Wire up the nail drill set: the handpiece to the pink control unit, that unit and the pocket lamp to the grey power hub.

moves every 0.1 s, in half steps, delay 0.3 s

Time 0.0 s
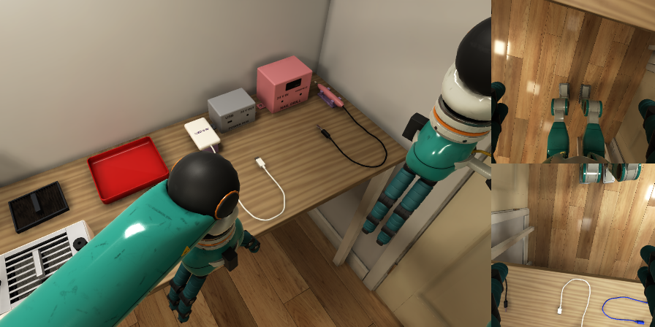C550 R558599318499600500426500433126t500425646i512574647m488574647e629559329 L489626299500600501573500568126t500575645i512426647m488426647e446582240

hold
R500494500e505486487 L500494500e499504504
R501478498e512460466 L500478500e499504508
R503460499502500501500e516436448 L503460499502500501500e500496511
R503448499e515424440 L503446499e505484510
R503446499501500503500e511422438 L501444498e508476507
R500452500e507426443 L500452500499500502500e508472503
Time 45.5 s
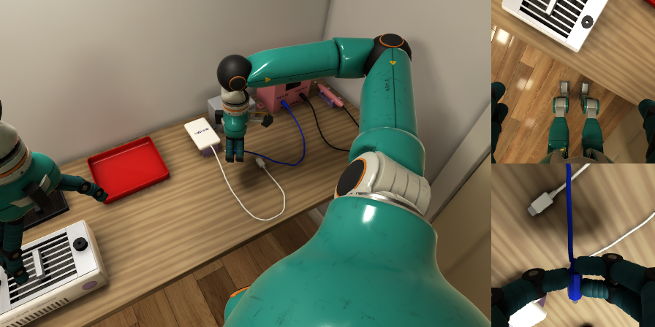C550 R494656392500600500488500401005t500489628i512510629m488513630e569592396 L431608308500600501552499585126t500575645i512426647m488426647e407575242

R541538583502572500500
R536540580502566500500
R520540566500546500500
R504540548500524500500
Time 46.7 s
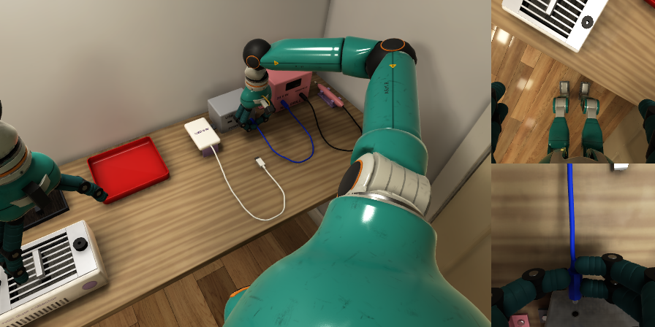C550 R506671428500600500414500450005t500489628i512510629m488513630e571596396 L431608308500600501552499585126t500575645i512426647m488426647e407575242

R499500506
R496500507500502500500
R494500509
R494500509
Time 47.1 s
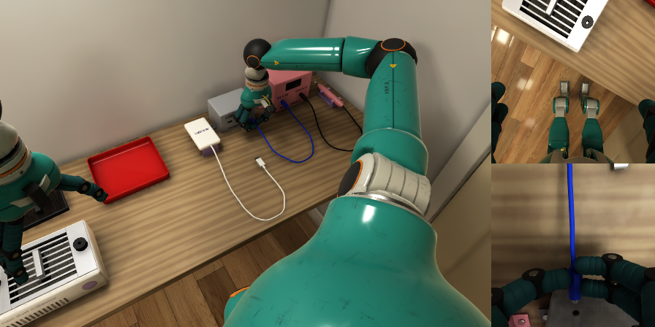C550 R506671429499600500413499450005t500489628i512510629m488513630e571596396 L431608308500600501552499585126t500575645i512426647m488426647e407575242

R494500507
R494500509
R494500511
R494500511
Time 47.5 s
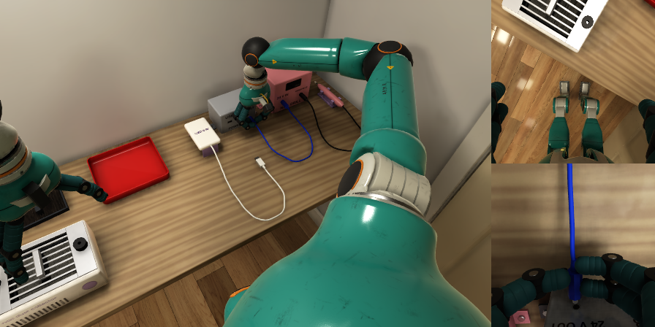C550 R504671431500600500413500451005t500489628i512510629m488513630e570597396 L431608308500600501552499585126t500575645i512426647m488426647e407575242

R495500511
hold
hold
R493500515
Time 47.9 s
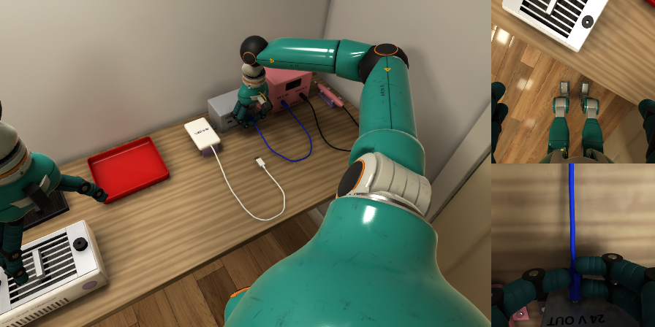C550 R504671432500600500413500451005t500489628i512510629m488513630e569599396 L431608308500600501552499585126t500575645i512426647m488426647e407575242

R489500522
hold
hold
R493500513
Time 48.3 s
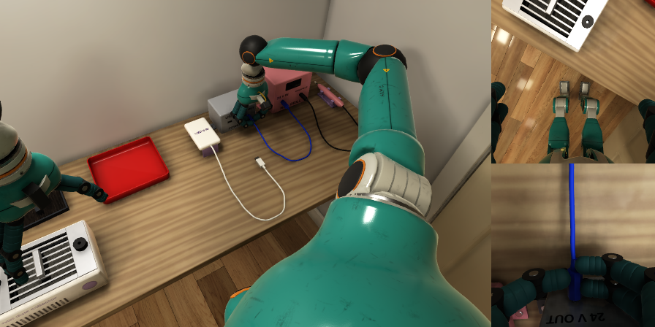C550 R503671433500600500413500451005t500489628i512510629m488513629e568600397 L431608308500600501552499585126t500575645i512426647m488426647e407575242

R495500511
R499500506
R502500498
R503500497
hold
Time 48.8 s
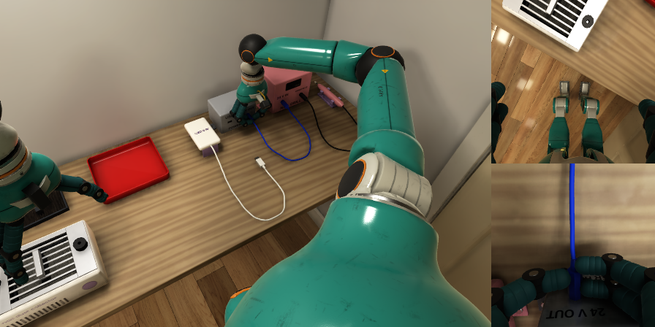C550 R503671433500600500413500451005t500489628i512510629m488513630e567601397 L431608308500600501552499585126t500575645i512426647m488426647e407575242

hold
R500502502i500487493m500484492
R499502504t500511493i500492496m500489495
Rt500499498i500502499m500499499
R499502504t500491501i500509501m500506501
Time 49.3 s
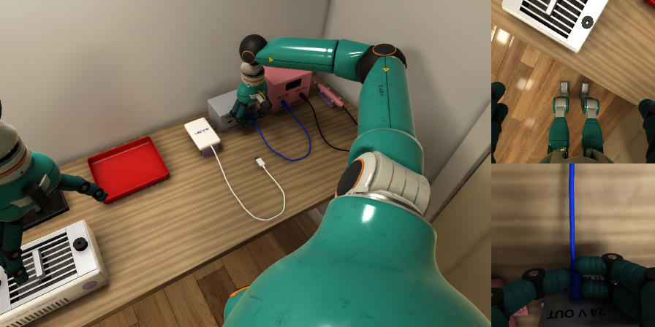C550 R503671433499600500413500451005t500489629i512510629m488513630e568600397 L431608309500600501552499585126t500575645i512426647m488426647e407575242

Rt500489502i500511502m500508501
Rt500489502i500510502m500508501
Rt500496500i500504500m500504500
Ri500501500m500502500
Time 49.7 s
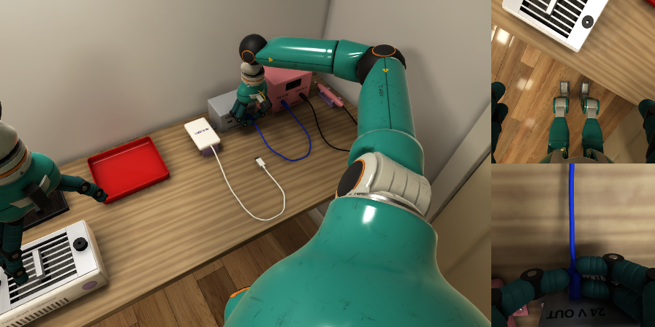C550 R503671433500600500413500451009t500487628i512512629m488514630e568600397 L431608308500600501552499585126t500575645i512426647m488426647e407575242

hold
Rm500499500
R500490498
R501472496
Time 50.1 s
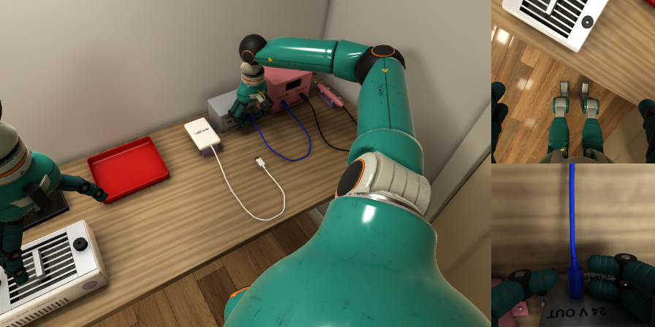C550 R503671434500600500413500451025t500478629i512520631m488521631e567600397 L431608308500600501552499585126t500575645i512426647m488426647e407575242

R506458483t500496500i500504500m500503500
R511456461500498500500
R514468437498494500500
R516484419498492500500t500499500m500502500
R518498410498492500500
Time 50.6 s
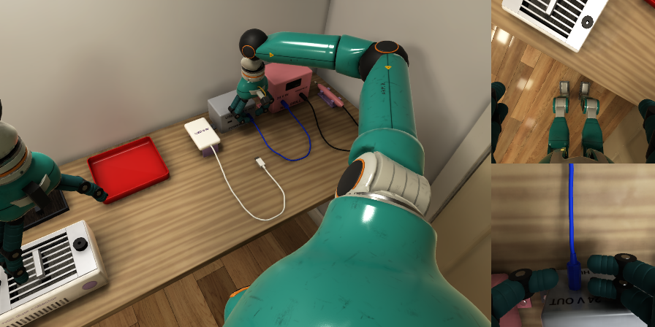C550 R503666432499600500413500451026t500478629i512521631m488521631e569597396 L431608309500600501552499585126t500575645i512426647m488426647e407575242

R519502406498492500500
R518500410498494500500
R516500419498494500500
R512500435498494500500
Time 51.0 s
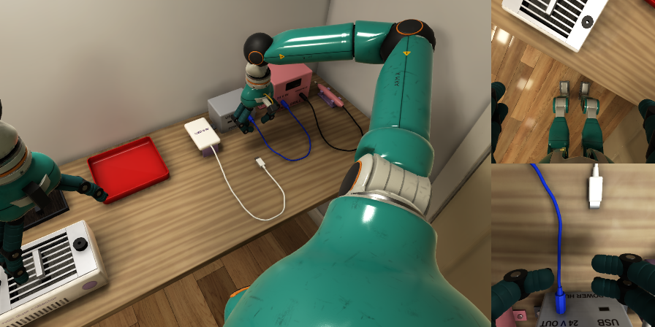C550 R506662416500600500416500446032t500475629i512524631m488524631e575583393 L431608308500600501552499585126t500575645i512426647m488426647e407575242

R510500455
R506500475
R500500490500498502500
hold
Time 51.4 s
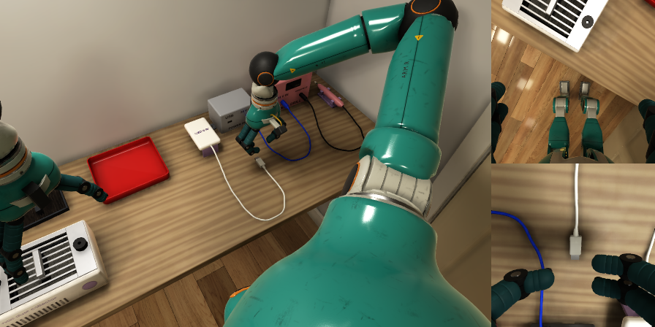C550 R510662399500600500418500442032t500475629i512524631m488524631e576570388 L431608308500600501552499585126t500575645i512426647m488426647e407575242

R500500502
hold
hold
R500520502498504500500
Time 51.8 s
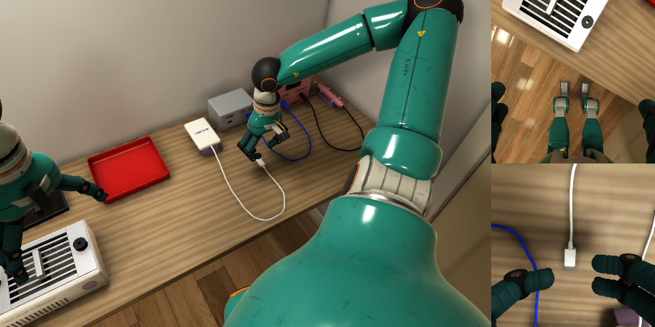C550 R510662395499600500419499441032t500475629i512524631m488524631e576568387 L431608308500600501552499585126t500575645i512426647m488426647e407575242

R501542506498510498500
R501558506500512498500
R501562506500512500500
R501552504500508500500
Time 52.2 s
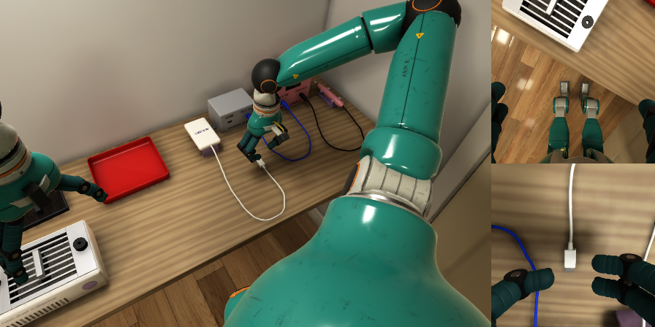C550 R510664396499600499418499443032t500475629i512524631m488524631e576569388 L431608308500600501552499585126t500575645i512426647m488426647e407575242

R500540502
R500528500
R500520500
hold
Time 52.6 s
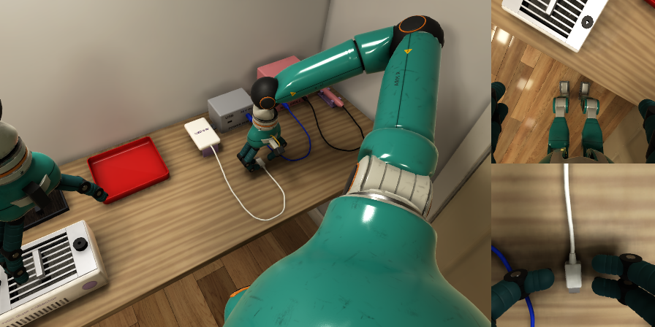C550 R510676397500600499414500449032t500475629i512524631m488524631e577582392 L431608308500600501552499585126t500575645i512426647m488426647e407575242

hold
hold
Rt500503501i500497501m500497501
Rt500505499i500497499m500497499
Rt500510496i500493497m500493497
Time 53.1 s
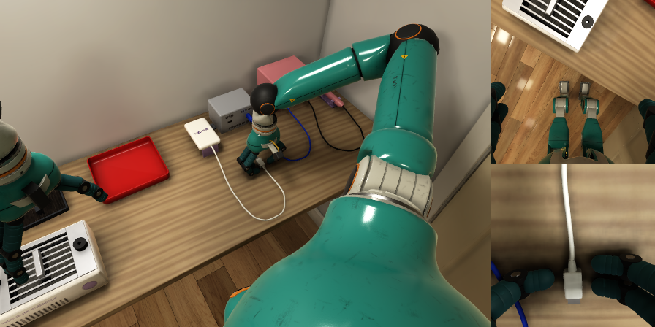C550 R510679397500600500414500449032t500475629i512524630m488524630e577587393 L431608308500600501552499585126t500575645i512426647m488426647e407575242

Rt500512494i500491496m500491496
Rt500508497i500493498m500493498
Rt500505499i500495499m500495499
Rt500508497i500493497m500492497
Rt500510495i500492497m500490496
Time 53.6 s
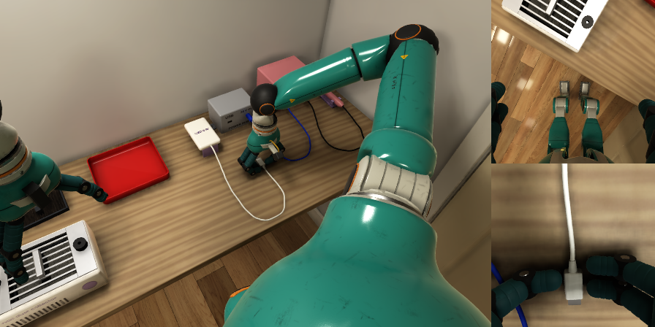C550 R510680397500600499414500449017t500484626i512518628m488518628e577587393 L431608308500600501552499585126t500575645i512426647m488426647e407575242

R500498500t500513494i500490497m500487495
R500496500t500513493m500486495
Rt500514492i500489496m500485494
Rt500515490i500488494m500484492
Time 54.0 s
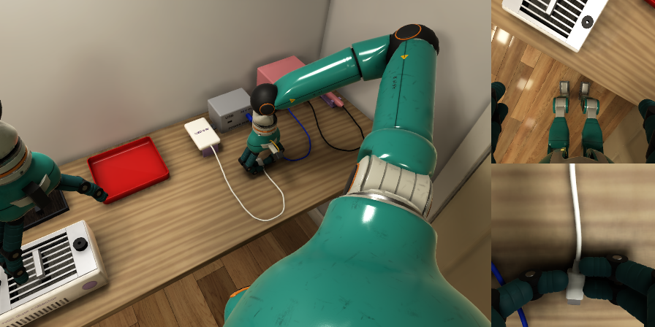C550 R510679397500600500414500449010t500487626i512513627m488516628e577587393 L431608308500600501552499585126t500575645i512426647m488426647e407575242

Rt500516490
Ri500487493m500483491
R500498500
R500478500
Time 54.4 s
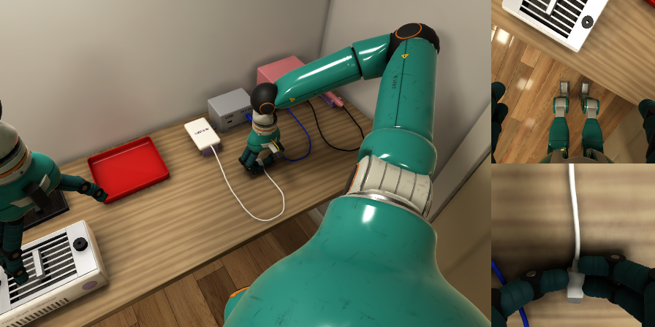C550 R510679397500600499414500449009t500488628i512512629m488515630e577586393 L431608308500600501552499585126t500575645i512426647m488426647e407575242

R497458503
R486450519500498500500
R471456539500496500500
R451470563500494500500e475554519
R440486579500494500500
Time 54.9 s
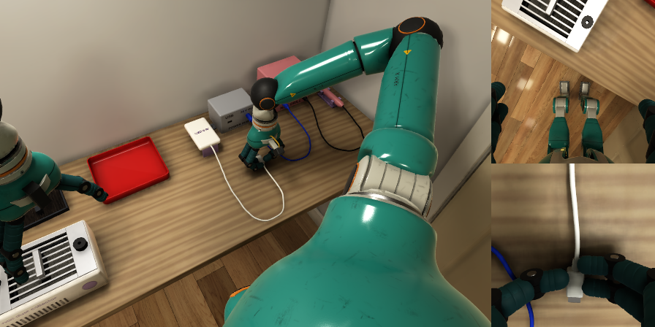C550 R510674397500600500414500449008t500488628i512512630m488515630e577582392 L431608308500600501552499585126t500575645i512426647m488426647e407575242

R443496575500494500500
R455504564500496500500
R467512548502498500500
R478518534
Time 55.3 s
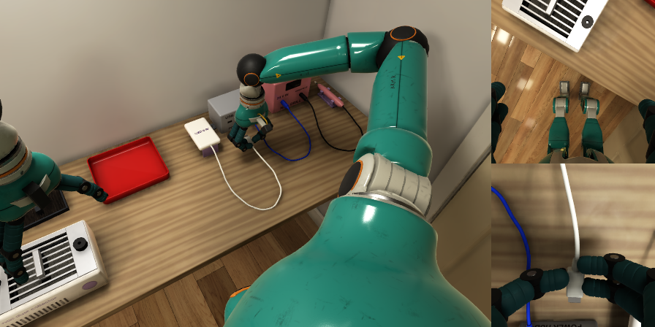C550 R501668410500600499416500446008t500488628i512512630m488515630e572591395 L431608308500600501552499585126t500575645i512426647m488426647e407575242

R489514520
hold
hold
hold
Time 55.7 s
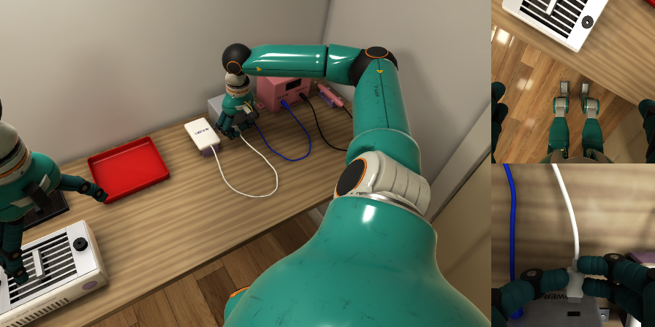C550 R493670420500600499417499444008t500488628i512512630m488515630e564602398 L431608308500600501552499585126t500575645i512426647m488426647e407575242

R497500503502498500500
R494498509
R494498511
R494500509t500516488i500488493m500483490
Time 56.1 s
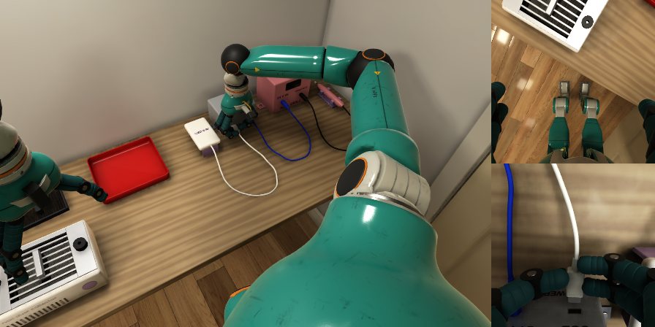C550 R493670421500600499417500444008t500488628i512512630m488515630e563603398 L431608308500600501552499585126t500575645i512426647m488426647e407575242

R494500509
R494500511
R494500511502500500500
R494500511
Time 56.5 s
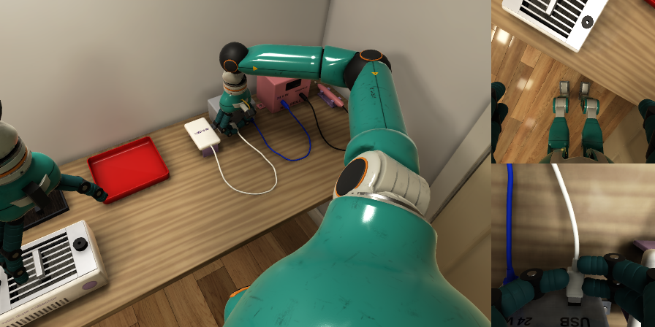C550 R492670423500600500418500443008t500488628i512512630m488515630e562604398 L431608308500600501552499585126t500575645i512426647m488426647e407575242

R494498511
hold
hold
hold
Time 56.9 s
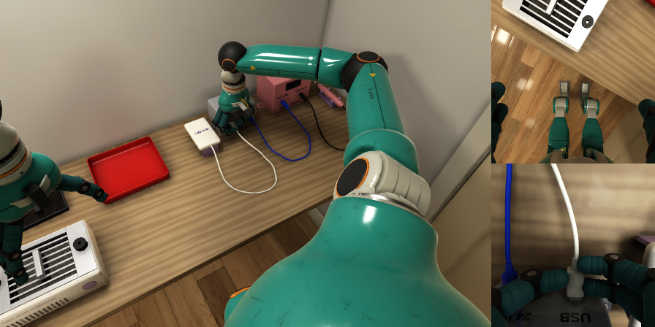C550 R491670425500600500418500443008t500488628i512511630m488515630e561605398 L431608308500600501552499585126t500575645i512426647m488426647e407575242

R491498514
R487498520
hold
hold
